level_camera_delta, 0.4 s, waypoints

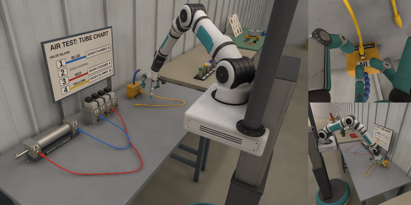R -29 680 1424, -34 93 13, -94 -35 4, 38, tips 0 -27 133, 113 -37 129, 16 22 133, -16 22 133, -113 -37 129. Base. Camera 771, 1 49 87, 100 -3 0

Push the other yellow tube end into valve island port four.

R533510390495460475501t500500500i500500501m500500500r500500500l500500500 B500500500
